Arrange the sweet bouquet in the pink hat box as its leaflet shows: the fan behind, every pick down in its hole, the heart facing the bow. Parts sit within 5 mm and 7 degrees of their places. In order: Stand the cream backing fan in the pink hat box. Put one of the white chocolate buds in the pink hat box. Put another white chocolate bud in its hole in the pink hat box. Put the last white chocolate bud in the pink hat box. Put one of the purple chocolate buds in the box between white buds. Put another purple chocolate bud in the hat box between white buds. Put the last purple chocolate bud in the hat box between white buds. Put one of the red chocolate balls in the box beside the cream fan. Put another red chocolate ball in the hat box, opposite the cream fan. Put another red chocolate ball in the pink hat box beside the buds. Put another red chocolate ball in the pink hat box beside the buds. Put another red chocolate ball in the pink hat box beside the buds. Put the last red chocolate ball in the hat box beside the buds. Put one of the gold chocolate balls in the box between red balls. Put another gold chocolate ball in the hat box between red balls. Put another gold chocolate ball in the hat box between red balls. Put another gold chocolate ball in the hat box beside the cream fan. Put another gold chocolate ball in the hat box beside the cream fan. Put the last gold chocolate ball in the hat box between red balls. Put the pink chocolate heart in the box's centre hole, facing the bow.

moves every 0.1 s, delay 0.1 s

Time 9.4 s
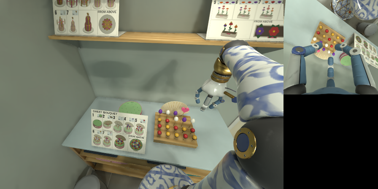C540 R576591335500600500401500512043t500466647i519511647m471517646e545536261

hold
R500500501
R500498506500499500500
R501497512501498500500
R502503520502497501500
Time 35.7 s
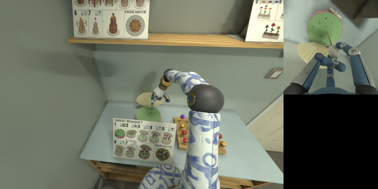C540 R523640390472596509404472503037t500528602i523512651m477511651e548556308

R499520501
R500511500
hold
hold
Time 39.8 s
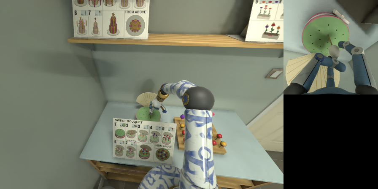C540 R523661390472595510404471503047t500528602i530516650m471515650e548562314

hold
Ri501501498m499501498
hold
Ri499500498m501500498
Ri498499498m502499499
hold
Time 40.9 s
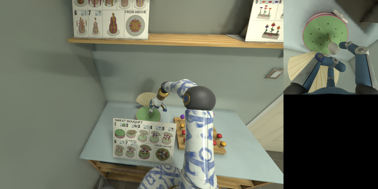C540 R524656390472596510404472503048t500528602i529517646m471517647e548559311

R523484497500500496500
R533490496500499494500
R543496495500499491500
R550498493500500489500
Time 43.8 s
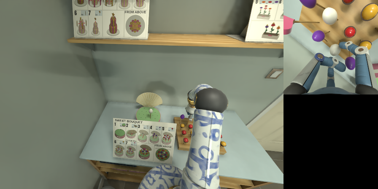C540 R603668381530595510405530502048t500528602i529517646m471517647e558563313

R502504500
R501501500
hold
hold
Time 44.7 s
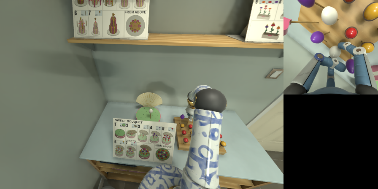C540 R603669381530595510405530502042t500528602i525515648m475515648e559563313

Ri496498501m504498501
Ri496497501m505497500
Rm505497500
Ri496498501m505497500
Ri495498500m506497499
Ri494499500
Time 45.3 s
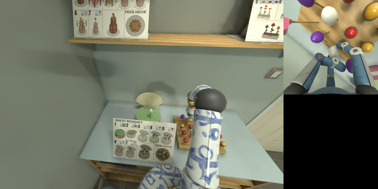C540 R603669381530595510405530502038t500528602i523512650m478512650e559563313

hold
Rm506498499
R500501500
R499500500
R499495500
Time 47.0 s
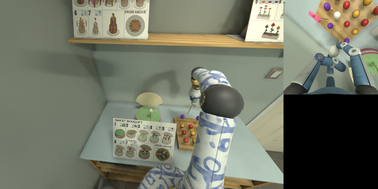C540 R593625383530595511405530500037t500528602i523512651m478511651e552550299

R449483509501498499500
R448489509501497499500
R448492509501497499500
R446493510502497500500
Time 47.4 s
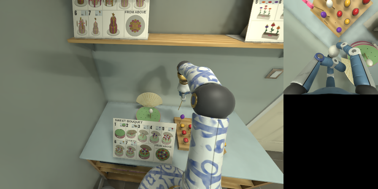C540 R571620387531594514405532497037t500528602i523512651m478511651e545549298

R446494509502498500500
R446495509502497500500
R446496509501497500500
R446495510501497500500
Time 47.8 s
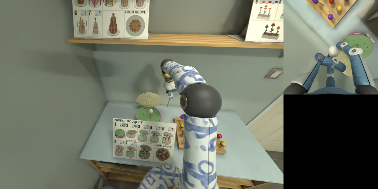C540 R549617391531593518406533494037t500528602i523512651m478511651e537550299

R447495510501497500500
R447497511500497500500
R447501512500497500500
R448507512
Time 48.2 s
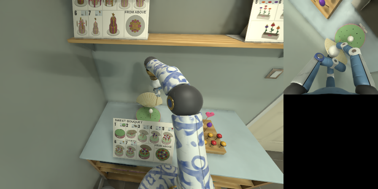C540 R526616395531593519406533490037t500528602i523512651m478511651e529555305

R451512511500498500500
R460520509
R471527508499498500500
R483535506499499499500
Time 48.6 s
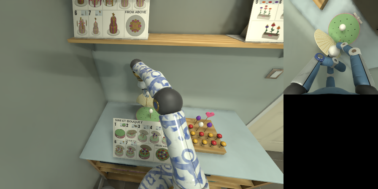C540 R509624399531593519406533488037t500528602i523512651m478511651e520564312

R492540505498499499500
R497539504498500500500
R499534504498500500500e494513508
R500526502
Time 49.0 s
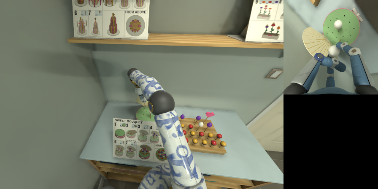C540 R507640401532593516407534486037t500528602i523512651m478511651e517570317

R500518500
R501509500
hold
hold
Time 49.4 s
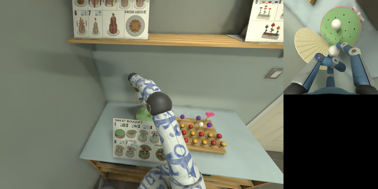C540 R507645401532593516407534486037t500528602i523512651m478511651e517571317

hold
hold
hold
R500501499
R499503498
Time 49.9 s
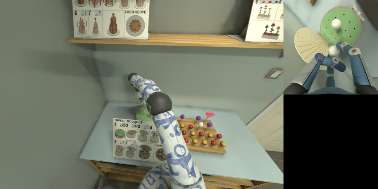C540 R507645401532593516407534486037t500528602i523512651m478511651e517571317

R499504497
R499504497
R500505496
R500505497
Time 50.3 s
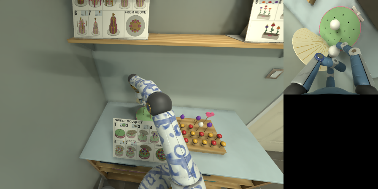C540 R507647400532593516407534486037t500528602i523512651m478511651e517571317

R499505498
R499505499
R500506499
R501506500
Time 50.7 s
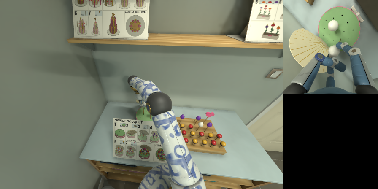C540 R506649400532593516407534486037t500528602i523512651m478511651e516571317

R500505500
R500505501499500500500
R500505501
R500506502498500500500
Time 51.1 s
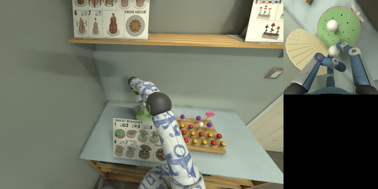C540 R506652400532594515407534486037t500528602i523512651m478511651e516572318

R500506502
R500506502498500500500
R500505502
R500505502499500500500
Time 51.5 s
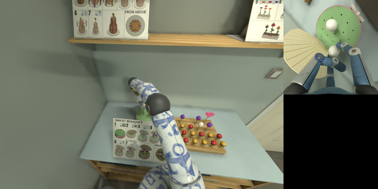C540 R506654401532594513407534485037t500528602i523513651m478511651e516575320

R500505502499500500500
R501505501
R501506500
R500506499
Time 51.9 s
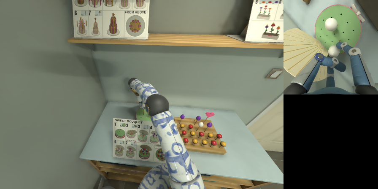C540 R506656401532594512407533485037t500528602i523513651m478511651e516577321

R500506499
R500505500
R500505500
R500503500
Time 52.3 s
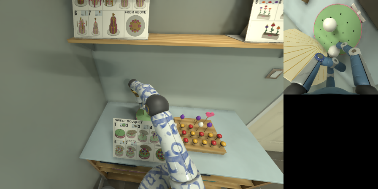C540 R506659401532594512407534485037t500528602i523513651m478511651e515578321

hold
R500500500
hold
Ri504502500m495503500
Ri506504500
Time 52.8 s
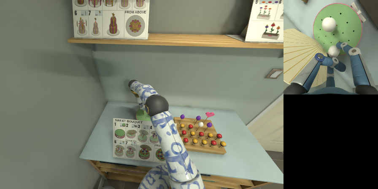C540 R506660401532594512407534485037t500528602i523513651m478511651e515578321

Rm495503500
Ri504503499m496503499
Ri504503499m496503499
Ri504503499m497503499
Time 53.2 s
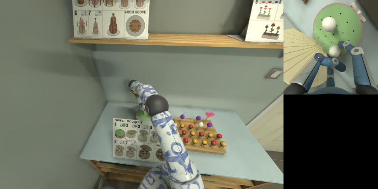C540 R506660401532594512407533485045t500528602i529516651m473514651e515578321

Ri503502499m497503499
Ri502501499m497503499
Ri500500498m498502498
Rm500501498
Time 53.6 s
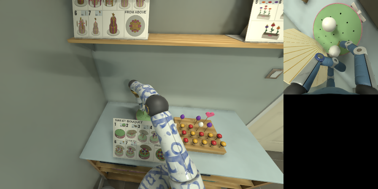C540 R506660401532594512407533485051t500528602i532518649m469518649e515578321

Ri499499498m501499498
Ri498499498m502499499
hold
R500499500
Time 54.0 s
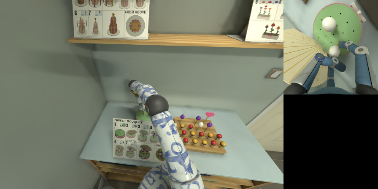C540 R506660401532594512407533485049t500528602i530517647m470517647e515578321

R500493500
R501485500
R504478498
R509476497501502501500
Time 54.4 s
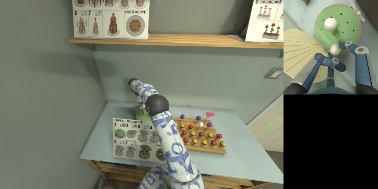C540 R507656401532594512407533485048t500528602i529517647m471517647e516577321

R519479493502504502500
R529485490502506503500
R540491486503509504500
R548496483504511505500
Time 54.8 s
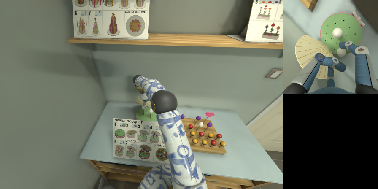C540 R518648397529595513405530494048t500528602i529517647m471517647e523565315

R552499481505514506500
R552501481505515507500
R551503481505516508500
R551504481505517508500
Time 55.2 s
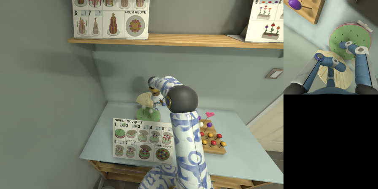C540 R539649389522596515403520516048t500528602i529517647m471517647e535555306

R549504482505517508500
R547504483504517508500
R545504483504517509500
R544504483503516509500
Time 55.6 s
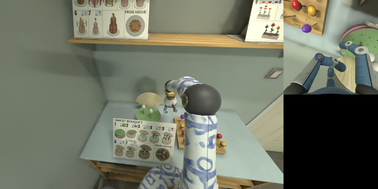C540 R559651382515597517409507540048t500528602i529517647m471517647e544550301

R545504483503516508500
R546504483503517508500
R546504483503517509500
R547504483503517509500
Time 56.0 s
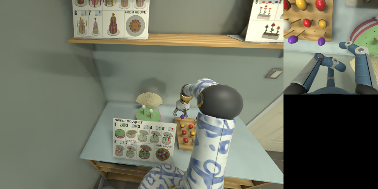C540 R575652376508598519419495558048t500528602i529517647m471517647e551549298

R549505482502516509500
R551505482501516509500
R552505482501516508500
R550506482501514507500e523508499
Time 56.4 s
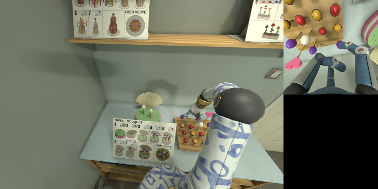C540 R596654369500598520436484575048t500528602i529517647m471517647e562550295

R544505484501511506500
R536505487501508504500
R528504491501506503500
R520504493500504502500
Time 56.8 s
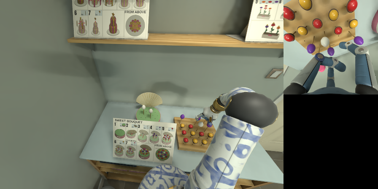C540 R613656363495597522450479584048t500528602i529517647m471517647e571553295

R511503496
hold
hold
hold
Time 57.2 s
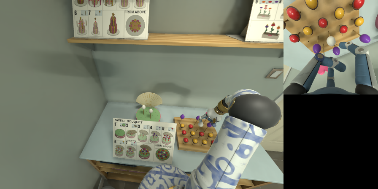C540 R617657362494597522452478585048t500528602i529517647m471517647e575554295

R500506500
R501513500
R501519500
R501521499
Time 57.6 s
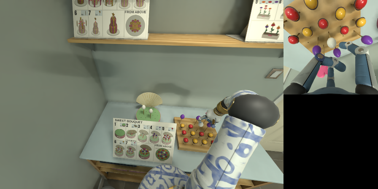C540 R617661362495597522452478585048t500528602i529517647m471517647e575555296

R500520499
R500518500
R500515500
R500511500
